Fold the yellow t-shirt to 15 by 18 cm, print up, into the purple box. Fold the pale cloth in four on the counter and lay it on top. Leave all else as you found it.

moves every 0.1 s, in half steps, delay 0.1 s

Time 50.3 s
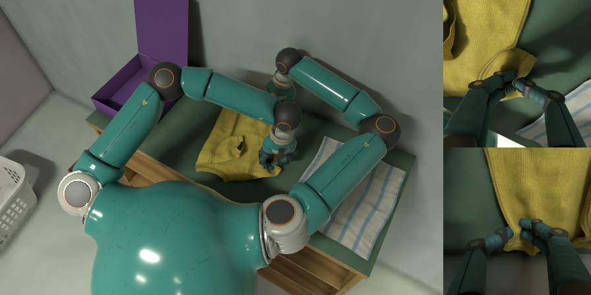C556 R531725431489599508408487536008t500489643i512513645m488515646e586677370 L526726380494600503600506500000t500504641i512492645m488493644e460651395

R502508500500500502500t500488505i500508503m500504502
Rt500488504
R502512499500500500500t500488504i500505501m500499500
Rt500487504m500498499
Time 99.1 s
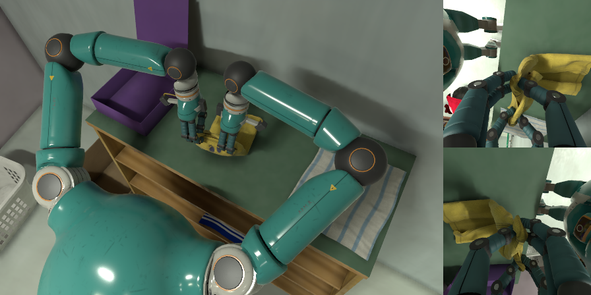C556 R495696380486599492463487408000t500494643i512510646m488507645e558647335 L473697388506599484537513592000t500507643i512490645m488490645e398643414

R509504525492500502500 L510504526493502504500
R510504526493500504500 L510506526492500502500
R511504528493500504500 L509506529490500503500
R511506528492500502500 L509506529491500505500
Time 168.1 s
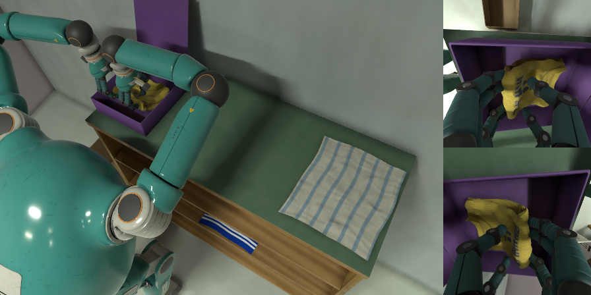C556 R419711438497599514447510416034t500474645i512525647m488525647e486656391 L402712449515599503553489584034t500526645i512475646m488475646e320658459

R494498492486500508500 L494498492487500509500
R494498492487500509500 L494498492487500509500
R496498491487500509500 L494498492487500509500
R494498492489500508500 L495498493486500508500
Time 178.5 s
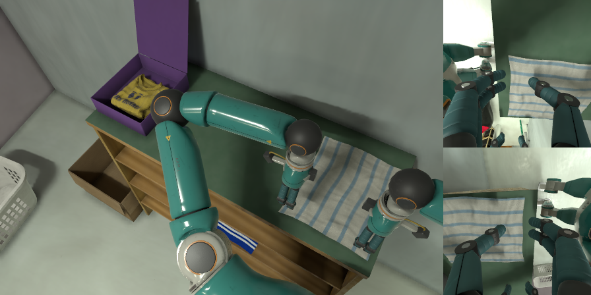C556 R575705318497600502447500415039t500472646i512527647m488527647e637655274 L534706345502600498553500585038t500528645i512473646m488473647e464653374

R505536493 L496536495
R505538493i500501500 L496536495501500502500i500499500m500499500
R503538495499502498500 L498538494
R502538496e503512503 L499538496
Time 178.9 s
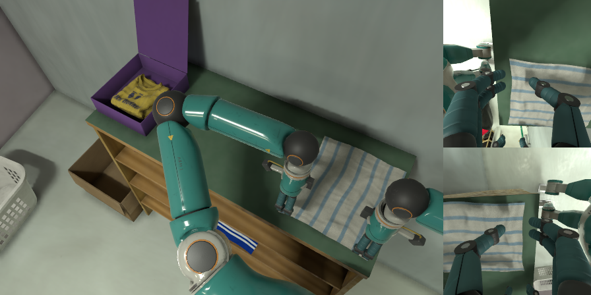C556 R576713317498600501446500416039t500471646i512528647m488528647e639659274 L534713344502600499553500585039t500529645i512472646m488473647e465655375

R500536497e504512502 L499538498
R502534499e504514502 L499536498
R502532499e504514502 L499532498
R500528497 L500528500
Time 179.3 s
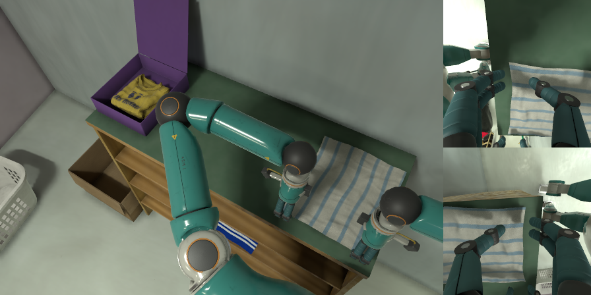C556 R576720317498600501446500416039t500471646i512528647m488528647e640662275 L533721344502600499553500585039t500529645i512472646m488472647e466658376

R499522498 L500522500
R500518500 L500518500
R500510500
hold
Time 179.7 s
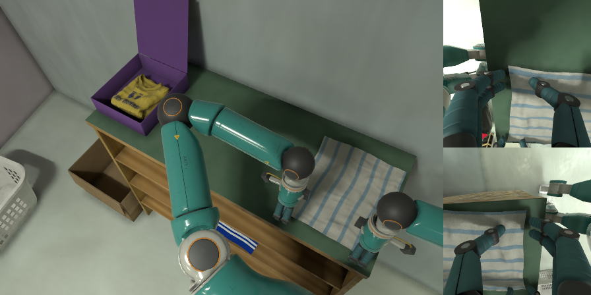C556 R576724316499600501446500416039t500471646i512528647m488528647e640664275 L533725343502600498553500585039t500529645i512472646m488472647e466659377

R500500500 L500500500
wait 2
R500502500 L500502500
R500504500 L500504500
R500506500 L500504500
R500506500 L500504500
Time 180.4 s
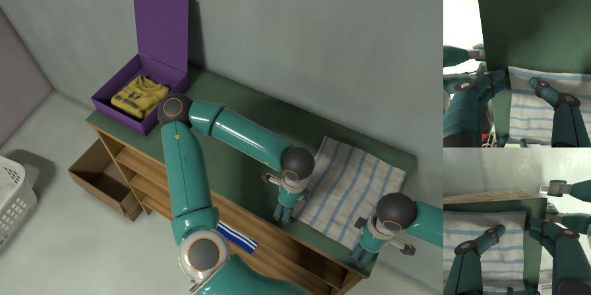C556 R576724316498600501446500416039t500471646i512528647m488528647e640664275 L533725343502600499553500585039t500529645i512472646m488472647e466659377

R500504500 L500504500
R500504500 L500504500
R500506500 L500504500
R500506500 L500504500
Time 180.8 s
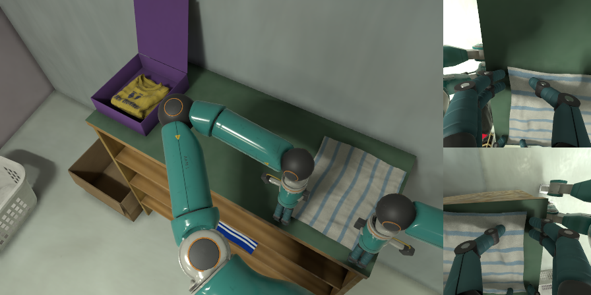C556 R576725316498600501446500416039t500471646i512528647m488528647e640665275 L533726343502600499553500585039t500529645i512472646m488472647e466660377

R500506500 L500506500
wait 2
L500504500i500499501
R500504500498500501500 L500504500497500503500
R500504500497500503500 L500504500495500504500
R500506500495500504500t500499500 L500504500495500504500t500501501i500499501
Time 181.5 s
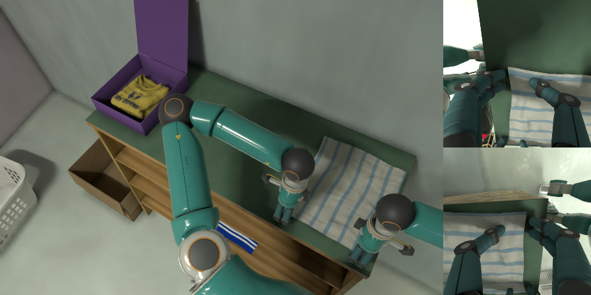C556 R576725316498600501446500416039t500471645i512528647m488528647e640665275 L533726343501600498553502585039t500529645i512472646m488472646e467660377

R501506502t500502500i500498500m500498500 L501504502t500497500i500503500m500503500
Rt500508499i500494499m500494499 Lt500489497i500510497m500509498
R501506502t500502501i500496500m500497500 L501506504t500498500i500504499m500503500
R501504502t500506499i500495499m500495499 Lt500494499i500505499m500504499
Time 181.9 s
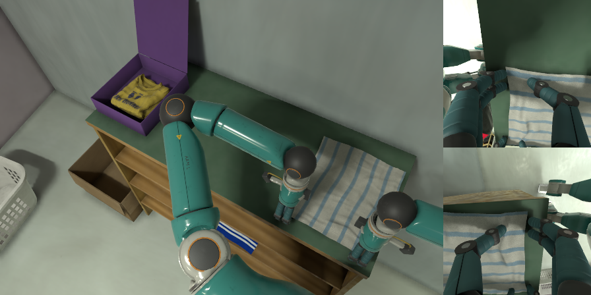C556 R576725317497600500446498416033t500475645i512525646m488525646e640665275 L534726344500600496553503585029t500523644i512477646m488477646e467660378

R501504502t500513496i500489497m500489497 L501504502t500488497i500510498m500509498
R503506503499498498500t500503500i500497500m500498500 L503504503500500500500t500479492i500518494m500518494
R503504503t500509498i500492499m500493499 L503504503t500476489i500521493m500521493
R503502503500500500500t500516494i500486496m500487496 L503502503t500485494i500514496
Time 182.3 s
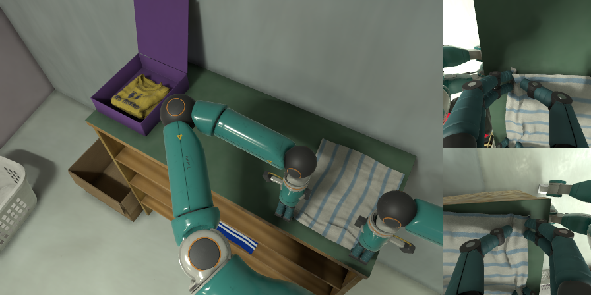C556 R577726317498600499447498415018t500483643i512518645m488518645e640666276 L534727344500600496553503584001t500507639i512490642m488489642e467661378

R503504503t500523489i500480492m500480493 L503502503t500496500i500506499m500506499
R503504503t500517492i500485494 L502504506502500499500t500503505i500501502m500499503
R501502504502500499500t500505500i500494499m500494499 L501506504t500506505i500499502m500497503
R500504503t500497504i500500502m500500502 Lt500506505i500498503m500496503
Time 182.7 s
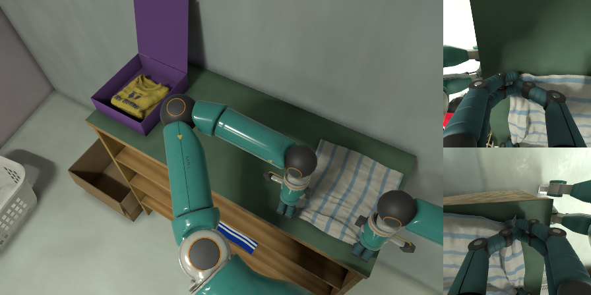C556 R577726318498600499446498416000t500500637i512504641m488504641e640666276 L535727345500600497553502585000t500503639i512495642m488495643e467661378

Rt500494505i500502503m500502503 Lt500506504i500497503
Rt500493505i500503503m500503503 Lt500506504i500496503m500496503
Rt500494504m500504503
Rt500494504i500504503 Lt500506503i500495503
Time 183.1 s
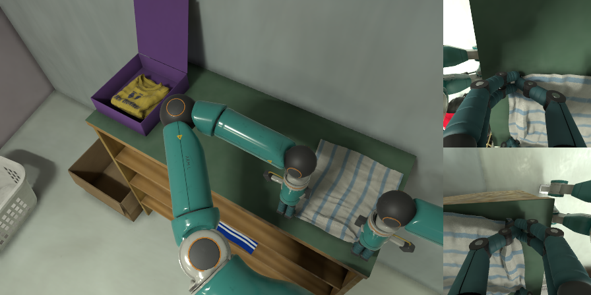C556 R577726318498600500446499416000t500497641i512504643m488504643e640666276 L535727345501600497553502585000t500505642i512495643m488494644e467661378

Rm500505503
Rt500494503 Lt500506503
Rt500494503 Lm500496502
Ri500504502
Rt500495503
Ri500504502 Li500495502
Rt500494503i500505502m500505502 L500506500t500506503m500496502
R500506500t500492503i500507502m500507502 L500504500t500507503i500493502m500494502
R500504500t500491503i500509502m500508502 Lt500508503i500492502m500493502
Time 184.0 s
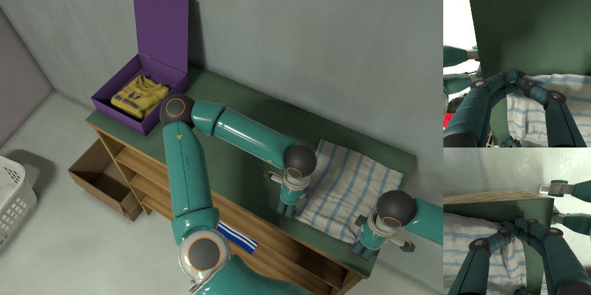C556 R577726318498600500446499416000t500495642i512505645m488506644e640666276 L535727345501600497553502585000t500506642i512494644m488493645e467661378

Rt500491503 Lt500508503i500493502
Rt500491503i500507502m500505502 L500504503t500509503i500493502m500494502
Rt500495502i500502501m500502501 L500504503t500506503i500497502m500497501
R501504502t500499501i500499500m500499500 Lt500500501i500500501m500501500
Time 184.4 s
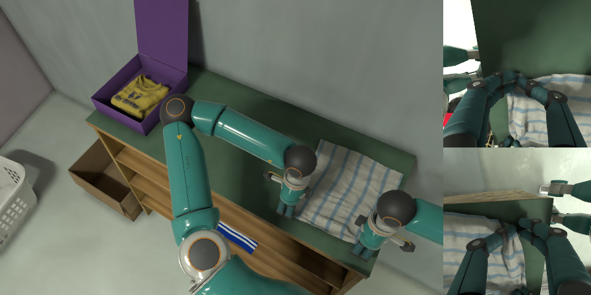C556 R577726318498600500446499416006t500489644i512512646m488512646e640666276 L535726345501600497553502585005t500510644i512488645m488489646e467661378

Rt500507498i500494498m500494498 L500504500t500492497i500507498m500507497
Rt500514494i500488495m500488495 Lt500485493i500512495m500513495
Rt500516492i500487494m500487494 L500502500t500486493i500512495m500512495
Rt500514493i500488495m500488495 L500500500t500482490i500515493m500515493
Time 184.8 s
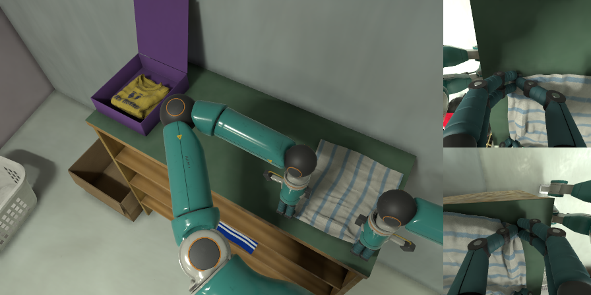C556 R577726318498600500446499416000t500497641i512505644m488505644e640666276 L535727345500600497553502585000t500502641i512495643m488495643e467661378

R499500498t500518489i500484492m500484492 L500500500t500482489i500515492m500516492
R499502498 L500504500
R500504500 Lt500484490i500515493m500515493
Rt500516490i500485493m500486493 L500504500
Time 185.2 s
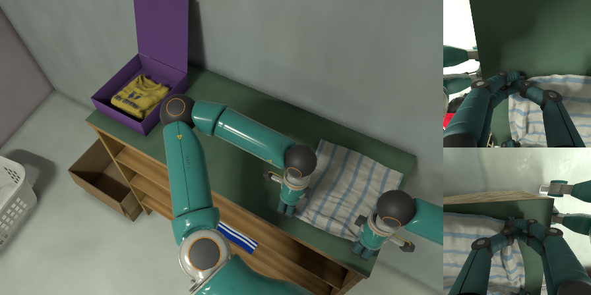C556 R577726318498600500446499416000t500500640i512503643m488502643e640666276 L535727345500600497553502585000t500499640i512497643m488498643e467661378

R500504500 Li500515493
R500500500t500516490 L500500500t500483489m500515492
Ri500485492m500486492
Rt500517489m500485492 Li500515492
Ri500484492
Lt500483489
hold
R501498502 L500498500
R501492502 L501492502
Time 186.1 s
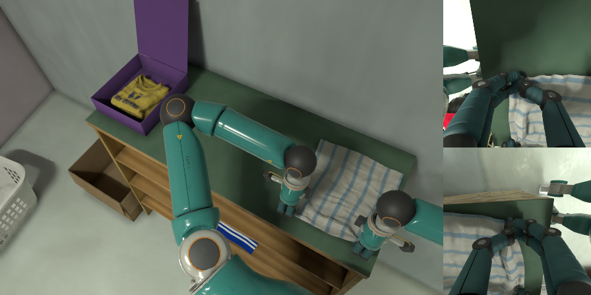C556 R577726318498600500446499416000t500501640i512502643m488502643e640666276 L534727345500600497553502584000t500499640i512497643m488499643e467661378

R500488500 L501488502
R500488500t500517489 L500488500
R500490500m500485492 L500488500
R500490500 L498488501
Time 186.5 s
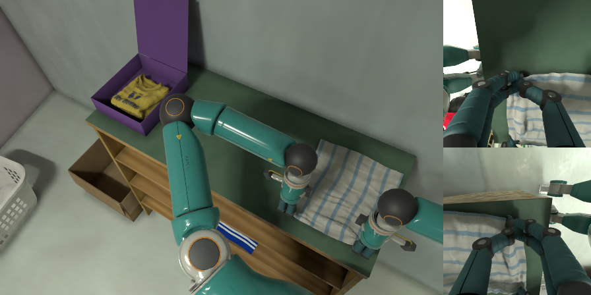C556 R577724318498600500446499416000t500501640i512501643m488502643e640665276 L535725345500600497553502585000t500499640i512497643m488499643e467660377

R500488500 L498488501
R500488500 L500490500i500515492
R500492500 L500492500t500489493i500510495m500510495
Lt500495497i500505498m500505498
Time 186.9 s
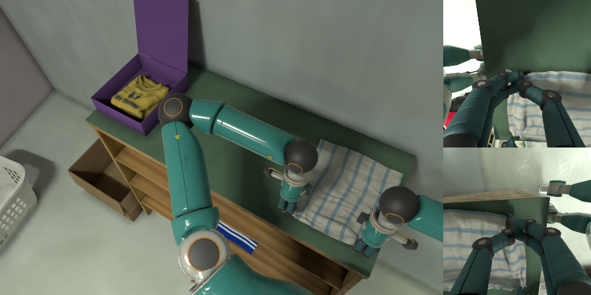C556 R577722318498600500446499416000t500501640i512502644m488502643e640664275 L534722345500600497553502585000t500499640i512497643m488499643e466659377

Rt500514492i500487494m500488494 L500500500t500501500i500500501m500500501
Rt500508495i500492496m500493496 Lt500507502i500496502m500495502
Rt500504497i500496498m500496498 Lt500507502i500495502m500495502
Rt500501499i500498499m500498500 Lt500506502m500495501
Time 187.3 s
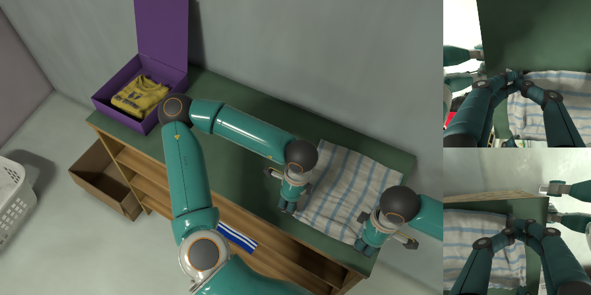C556 R577721318498600500446499416000t500500641i512502644m488502644e640664275 L534722345500600497553502585000t500503642i512495645m488496645e466659377

Rt500495501i500504501m500504501 L502500499t500507502i500495501m500494501
R500500503t500487504i500510503m500510503 L503500500t500508502i500494501m500493501
R500498503 Lt500507502m500494501
R498498504t500487503i500511502m500511502 L501498502t500507501i500494500m500493500
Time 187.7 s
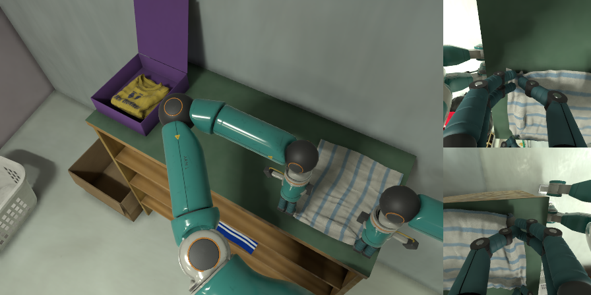C556 R577721318498600500446499416000t500492643i512508646m488508646e640664275 L535722345500600497553502585006t500512644i512489647m488489647e467659377

Rt500494501i500505500m500505500 L503498500502500499500t500504501i500496500m500496500
R498498504t500492500i500508500m500508500 Lt500506500i500493500m500494500
R498498504t500497500i500503500m500503500 L503500500t500503500i500496500m500497500
R498498504t500492500i500509500m500508500 L504498502t500507500i500493500m500493500
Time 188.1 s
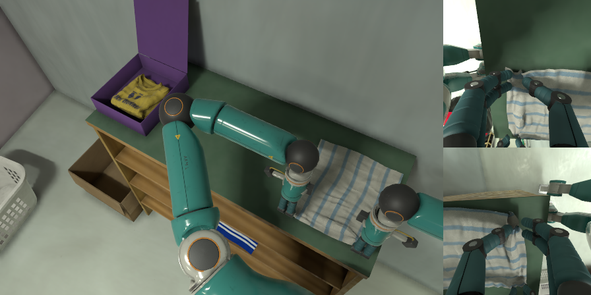C556 R577721319498600500446499416016t500483645i512516647m488516647e639664276 L535722346501600498553501585017t500518645i512484647m488484647e467659377

R498498504502500499500t500497500i500504500m500503500 L504498502t500502500i500498500m500497500
R498498504t500492501i500509500m500509500 L503498500t500508500i500492500m500492500
R498498504t500498501i500502500m500503500 L503498500t500502500i500497500m500497500
R500498506t500491501i500509500m500509500 L504498502502500499500t500509500i500491500m500491500
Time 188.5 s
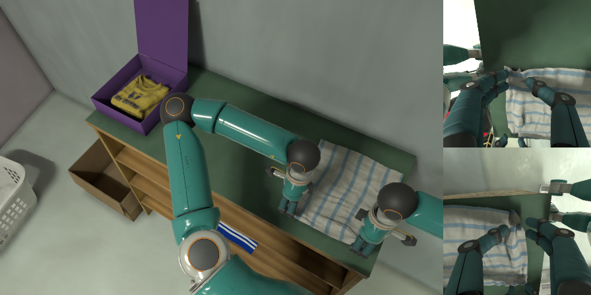C556 R577720320499600500446500416032t500475646i512524647m488524647e639663277 L536721346501600498553501585031t500525645i512476647m488476647e468659377

Rt500498500i500502500m500502500 L504500502t500502500i500498500m500498500
R500500503t500491500i500509500m500509500 L503500500t500509500i500491500m500491500
R498500504t500499500i500501500m500501500 L503500500t500502500i500498500m500498500
R498498504t500492500i500508500m500509500 L503498500t500509500i500491500m500491500
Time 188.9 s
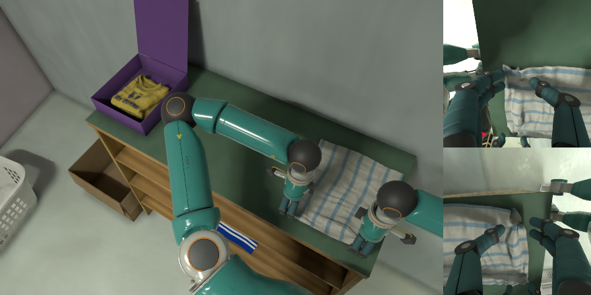C556 R576720321499600500446500416042t500470646i512529647m488529647e638663277 L537721346501600498554501584041t500530645i512471647m488471647e468659377

Rt500499500i500502500m500502500 L503498500t500502500i500498500m500498500
R498498501t500493499i500508499m500507499 Lt500507500i500493500m500493500
R498500501
Rm500504500
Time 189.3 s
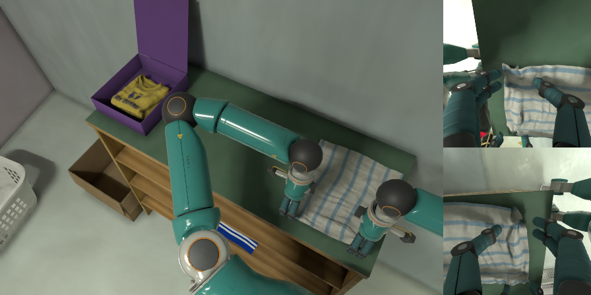C556 R576720321499600500446500416053t500465646i512535647m488535647e638663278 L537721346501600498553501585053t500536645i512466647m488466647e469659377

Rt500498500i500502500
hold
hold
R505496506 L505496506
R512494511i500499500 L509492511
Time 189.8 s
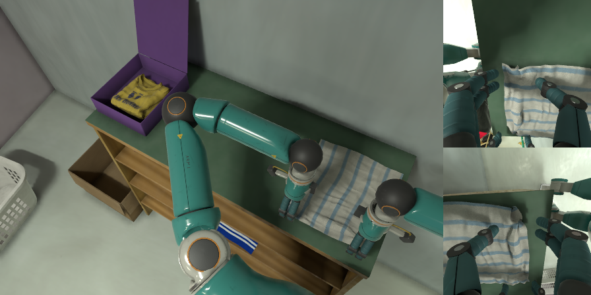C556 R576720322499600500446500416062t500460645i512539647m488539647e638663278 L538721346501600498553501585061t500540645i512462647m488462647e469659377

R517490514 L513490515
R519490516t500501500 L515490518
R521490519 L518490524
R524492522 L520490527501500502500
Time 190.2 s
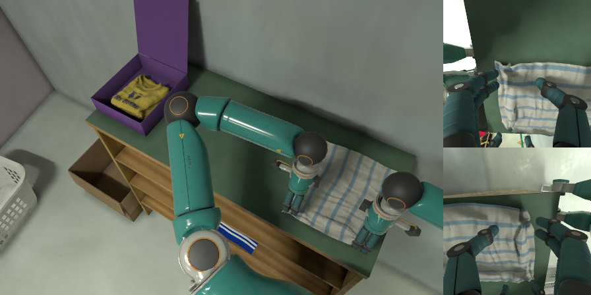C556 R580718325498600500447499416061t500460645i512539647m488539647e639663277 L541719350501600498553501584061t500540645i512462647m488462647e471659378

R526494525e502496496 L522494529
R526496528 L521496532
R527498532 L521500534
R525502536 L524502537500500500500e514500501
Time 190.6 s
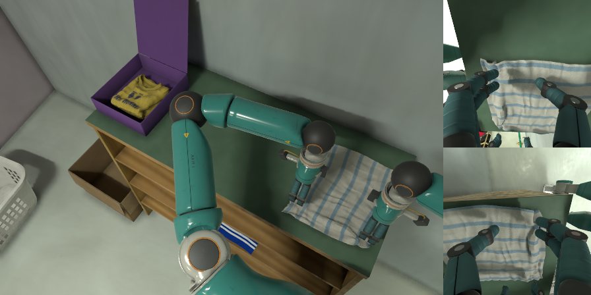C556 R586717331498600500446499416061t500461645i512539647m488539647e638664277 L545718357501600499554501584061t500540645i512462647m488462647e474659378

R524506537501500502500 L524504537
R521506537 L524504535500500500500
R517506530500500500500 L519508529
R514508522 L514508522
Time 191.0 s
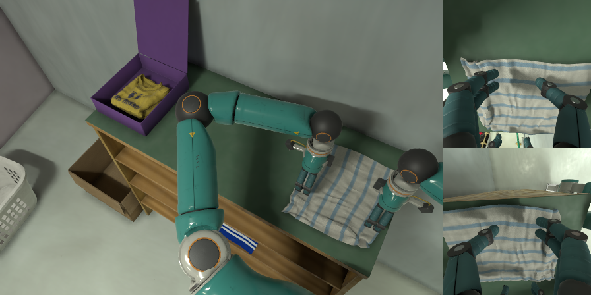C556 R590717338498600501446499416061t500461645i512539647m488539647e638665279 L550719364500600498554501584061t500540645i512462647m488462647e476660379

R509516516 L509514516500500500500
R506520510 L508520512
R504522507 L505522509
R504520505e502502499 L504518505
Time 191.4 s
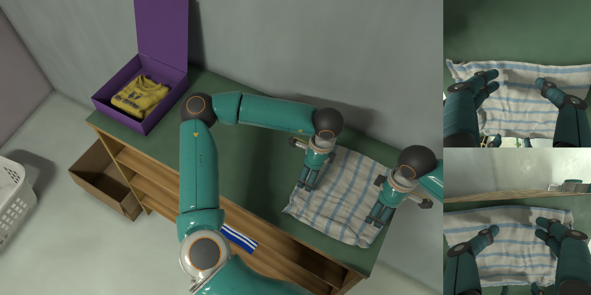C556 R592721342498600500446499416061t500461645i512539647m488539647e637668281 L552722367500600498554502584061t500540645i512462647m488462647e478662380

R501512502 L501512502
hold
hold
hold
R500502500
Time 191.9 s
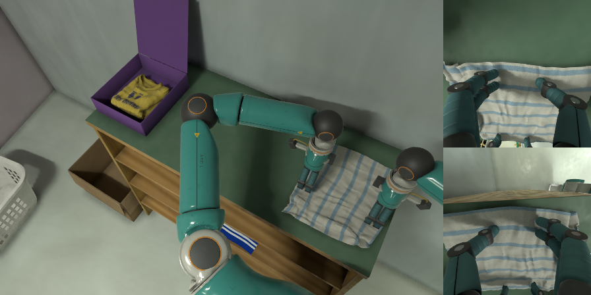C556 R592723342498600500446499416061t500461645i512539647m488539647e637668281 L552724368500600498554502584061t500540645i512462647m488462647e479663380

R500504500 L500502500
R500506500 L500504500
R500506500 L500506500
R500506500 L500506500
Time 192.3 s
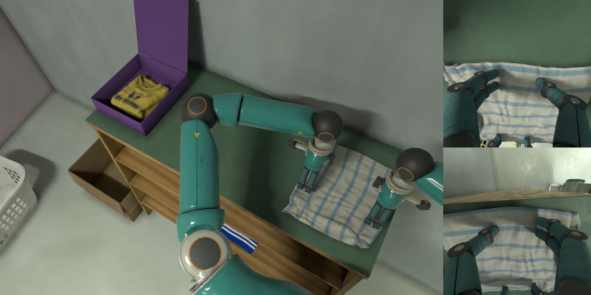C556 R592724342498600500446499416061t500461645i512539647m488539647e637668281 L552725368500600498554502584061t500540645i512462647m488462647e479663380

R500506500 L500506500
R500506500 L500506500
R500506500 L500506500
R500506500
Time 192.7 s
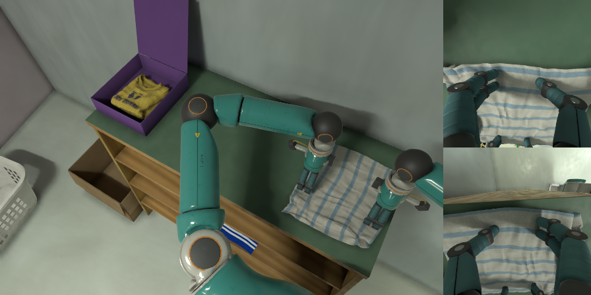C556 R592725342498600500446499416061t500461645i512539647m488539647e637669281 L552726368500600498554502584061t500540645i512462647m488462647e479664380

R500506500 L500504500
L500506500
L500506500
L500506500
Lt500499500
Rm500499500
hold
Ri500499501
Rt500504500i500497500m500497500 Lt500495500i500503500m500503500
Rt500513498i500490499m500490499 Lt500487498i500510499m500510499
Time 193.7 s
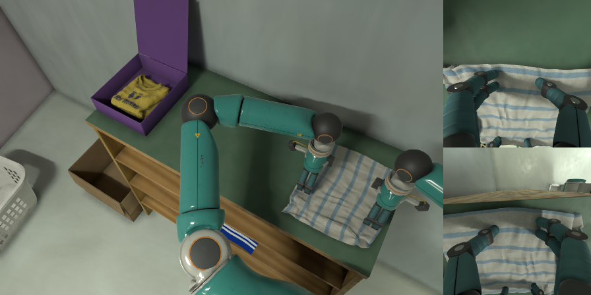C556 R592725342498600500446499416061t500461645i512538646m488538647e637669281 L552726367500600498554502584061t500540645i512462646m488462647e479664380

Rt500522495i500483497m500483497 Lt500478495i500517497m500517497
Rt500520495i500484497m500484497 Lt500481496i500516497m500516497
Rt500511498i500489499 Lt500489498i500511499
R500502500t500503501m500495500 Lt500497501m500505500
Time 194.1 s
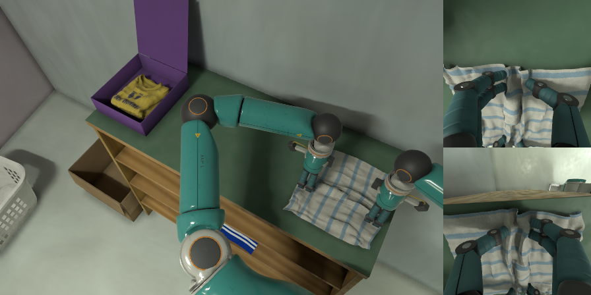C556 R592726342498600500446499416024t500481641i512523644m488523644e637669281 L552727367500600498554502584025t500519642i512477644m488477644e479664380

R500504500t500498502i500498501m500499501 L500502500t500501502i500502501m500502501
Rt500497503i500500502m500500502 Lt500503503i500500502m500500502
Rt500497502i500501502 L501504502
Rt500497502m500501502 L501506502
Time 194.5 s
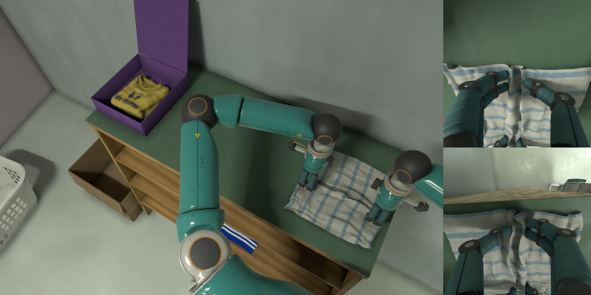C556 R592726342498600501446499416021t500481643i512520645m488520645e637669281 L552727367500600498554501584021t500519644i512480645m488480645e479664380

Rt500496501i500502501m500502501 Lt500504501i500499501m500498501
Rt500492502i500506502m500506501 Lt500508501i500494501m500494501
Rt500488502i500510502m500511501 L501506502t500513501i500489501m500489501
R501506502t500488501i500512501m500512501 Lt500513501i500488501m500488501
Rt500489501i500512501m500510501 L500506500t500511501i500489501m500489501
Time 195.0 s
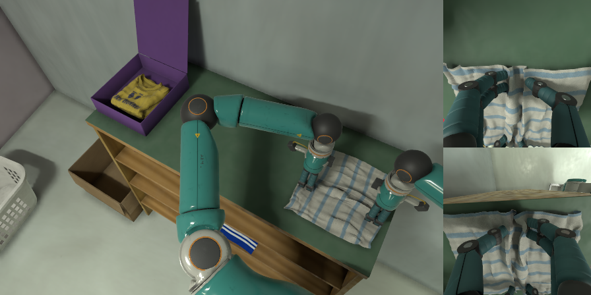C556 R592725342498600501446500416033t500475645i512524646m488525646e637669281 L552727367500600498554501584034t500526644i512475645m488475646e479664380

R500506500t500491501i500510501m500508501 Lt500508501i500491501m500491500
Rt500493501i500508501m500506501 L500504500t500506501i500492501
Ri500507501m500505500 Lt500505501m500495500
Rt500503500i500498500m500498500 Lt500497500i500502500m500503500
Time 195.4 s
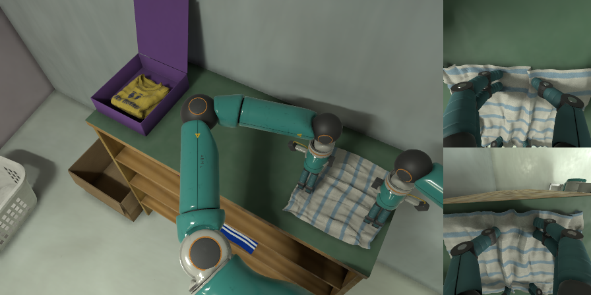C556 R592725342498600501446499416050t500465645i512533646m488533647e637669281 L552726367500600498554501584050t500534645i512468646m488466646e479664380

R502506499t500516497i500488498m500488498 L498506501t500484497i500512498m500513498
Rt500527492i500479495m500479495 Lt500473491i500521495m500522495
Rt500529489i500477494m500476493 Lt500472490i500523494m500523494
Rt500519493i500483496m500483495 Lt500482494i500517496m500516496
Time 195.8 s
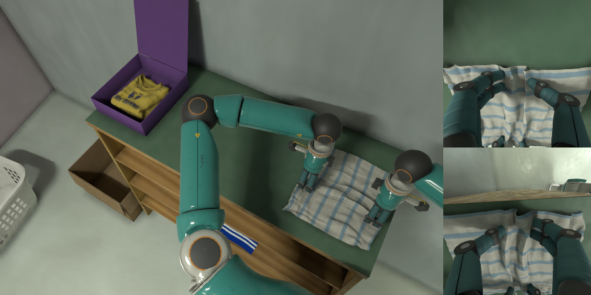C556 R592726342498600500446499416018t500484641i512519643m488519644e637670281 L552727367500600498554502584017t500515640i512481643m488481643e479664380

Rt500505501i500492500m500493500 Lt500496501i500507500m500507500
R500502500t500495506i500500503m500501503 L500502500t500505505i500500503m500500503
R500504500t500493505i500503503m500502503 L500504500t500507506i500497504m500497504
R500506500t500495504m500502503 L500506500t500506505i500497503m500497503
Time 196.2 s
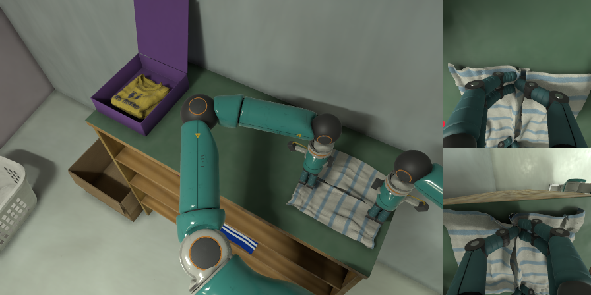C556 R592726342498600500446499416000t500493640i512509643m488510642e637670281 L552727367500600498554502584000t500506639i512491642m488490642e479664380

Rt500496503i500503503m500502502 L500508500t500504503i500496503m500497502
Rt500496503i500503503m500503502 L500508500m500497502
L500508500t500504502
Rt500495502i500504502m500503502 L500506500t500505502i500495502m500496502
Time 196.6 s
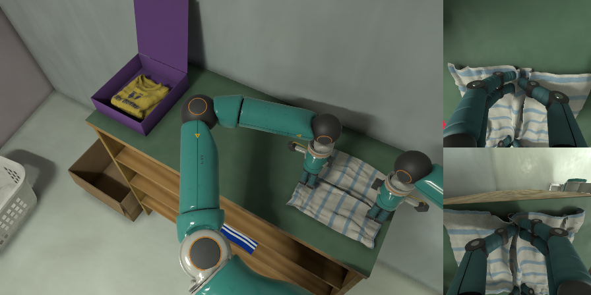C556 R592726342498600501446500416004t500490643i512510644m488511645e637670281 L552727367500600498554501584003t500510642i512491644m488489644e479664380

R501506502t500490502i500509502m500508502 Lt500510503i500490503m500491502
Rt500485503i500514502m500513502 Lt500515503i500486503m500487502
R500506500t500486502i500515502m500514501 Lt500515503i500485503m500486502
Rt500487502i500513502m500512501 L498506501t500514502i500486502m500488501
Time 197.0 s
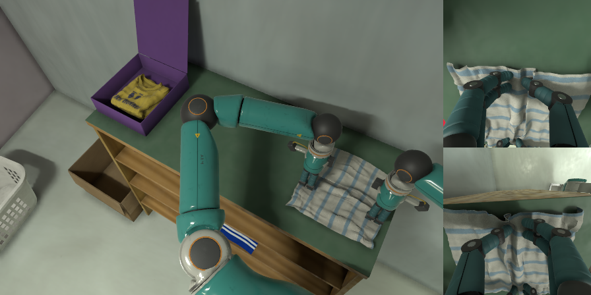C556 R592725342498600501446500416019t500481644i512517646m488518646e637669281 L552727367501600498554501584018t500518644i512484645m488482646e479664380

Rt500489501i500510501m500510500 Lt500512502i500487502m500491501
R501506502t500491501i500509501 Lt500511502i500488502m500492501
Rt500493501i500508501m500505500 L500506500t500510502i500489502
Rt500502500i500499500m500498500 Lt500500501i500499500m500501500
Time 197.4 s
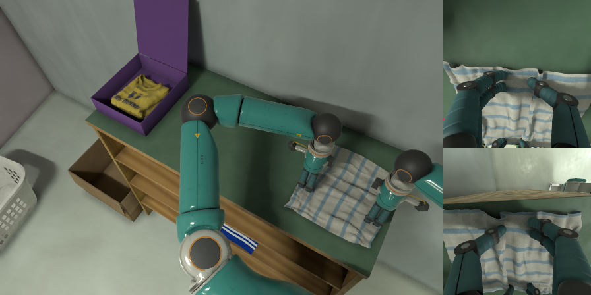C556 R592725342498600501446500416038t500472645i512526646m488529646e637669281 L552726367500600498554501584036t500526645i512475646m488472647e479664380

Rt500515497i500489498m500487498 Lt500491498i500507499m500508499
Rt500525491i500480494m500479494 L501506502t500483495i500514497m500515497
Rt500528488i500478493m500477493 Lt500478492i500517495m500518495
Rt500516494i500485496m500485496 Lt500487496i500512497m500512497
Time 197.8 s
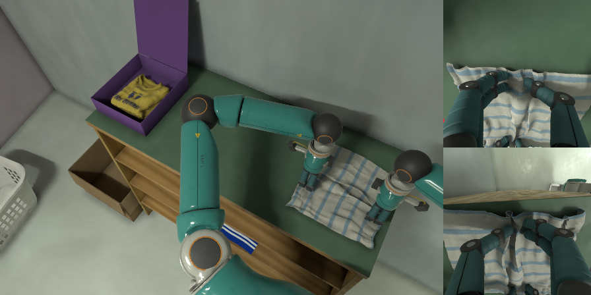C556 R592726342498600500446499416007t500490640i512513643m488515643e637670281 L552727367500600498554501584015t500515642i512483644m488482645e479664380

R500502500t500502501i500495500m500495500 Lt500497500i500504500m500504500
Rt500497504i500500502m500501502 Lt500504504i500500502m500499502
Rt500495504i500501502m500502502 Lt500505504i500498502m500497502
Rt500495504i500502502m500503502 Lt500505503i500498502m500498502
